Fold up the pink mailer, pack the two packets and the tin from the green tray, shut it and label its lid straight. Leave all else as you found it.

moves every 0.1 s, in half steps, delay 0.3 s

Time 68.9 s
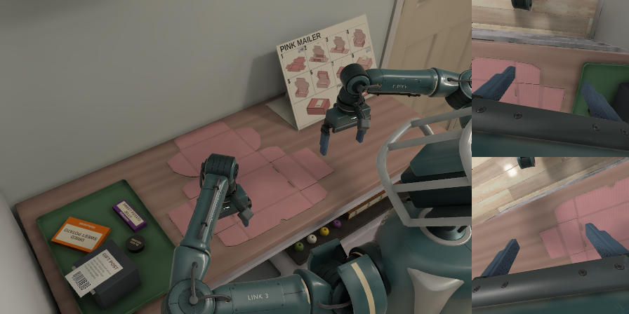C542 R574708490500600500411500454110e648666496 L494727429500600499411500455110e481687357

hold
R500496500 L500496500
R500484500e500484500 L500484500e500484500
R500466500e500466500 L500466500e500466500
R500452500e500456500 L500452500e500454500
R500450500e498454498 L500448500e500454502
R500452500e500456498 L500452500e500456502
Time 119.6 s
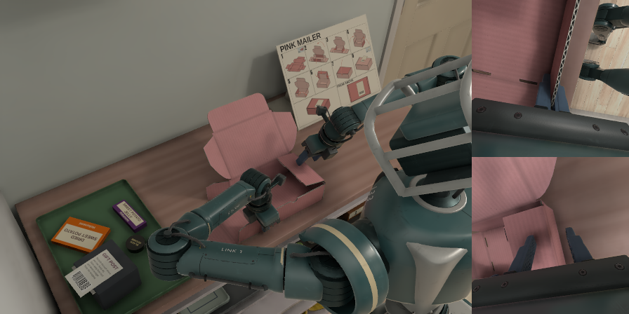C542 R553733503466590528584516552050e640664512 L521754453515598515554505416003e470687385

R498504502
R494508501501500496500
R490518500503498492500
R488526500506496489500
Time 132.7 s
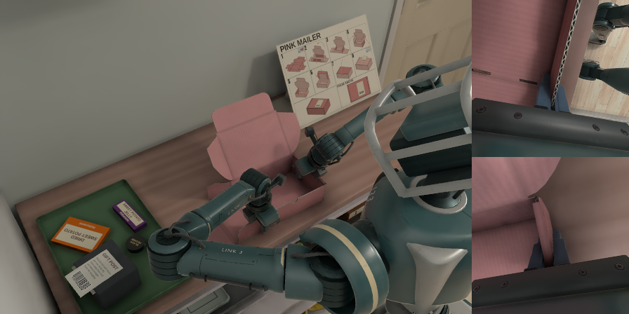C542 R550750505475588540585500553010e626671512 L521754453515598515553505416003e470687385

L500500500501500496515
L500488502
L502474502502500498524
L504460501500498500500
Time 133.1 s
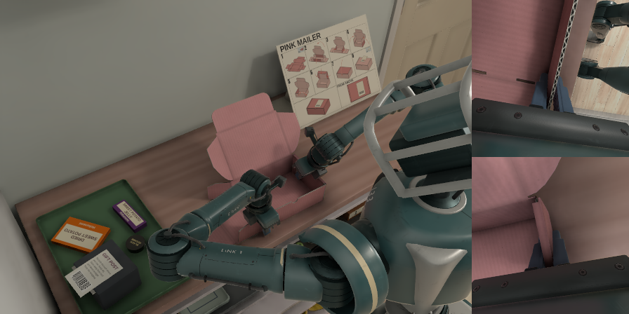C542 R550750505475588540584500554009e626671512 L521755452515598514553504415010e470687385

L506448499500498500521
L507442497500498500500
L500438498500498500513
L489440502501500496500
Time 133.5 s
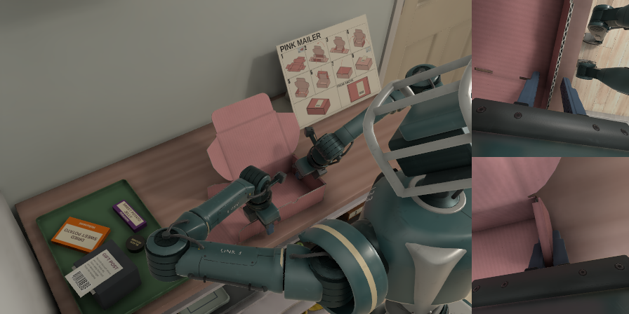C542 R550750505475588540584500554009e626671512 L522749452516598514554503416039e470685384

L470456511503500492500
L438480525507500485500e495498460
L416498537510500479505e495510460
L403504541510502477500e496518465
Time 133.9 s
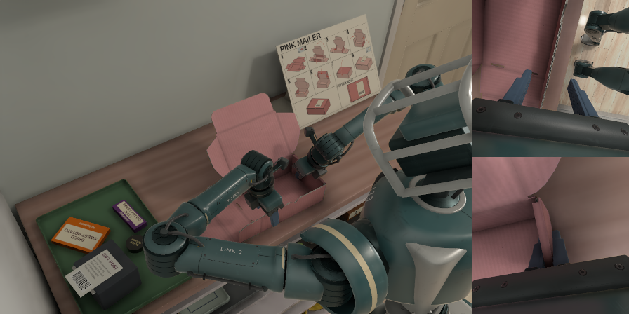C542 R550750505474588540584500554009e626671512 L522736452517597515555504416061e469680383

L403506541510502477500e498518477
L400504545512500478500
L403506543512500480506
L407508542512502480500
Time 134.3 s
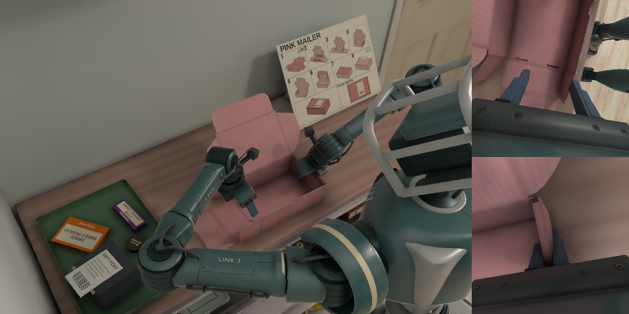C542 R550750505474588540584500554009e626671512 L506734457529593521555501416066e468681375

L417520544512502480500
L436544547511500484500
L465560548508500487500
L495556548505500493500
